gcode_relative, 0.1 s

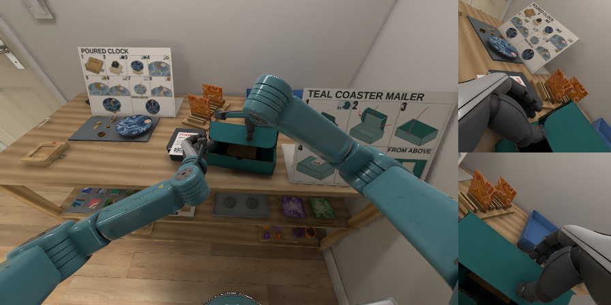R 565 -134 156, 16 2 -99, 93 -35 14, 44, tips 15 19 124, 21 77 125, 4 79 125. L 594 -2 114, 72 -64 -26, -61 -77 19, 24, tips 14 -27 124, 21 -67 126, 4 -66 125. Base. Camera 179 -12 484, 68 -10 -73, -14 -99 0

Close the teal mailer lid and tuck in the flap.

T1 G91 G1 X-1.7 Y0.3 Z-3.8 A-0.9 B-2.6 C0.0 S27.2
T2 G91 G1 X1.2 Y16.0 Z4.2 A0.5 B-0.1 C-0.3 S27.0
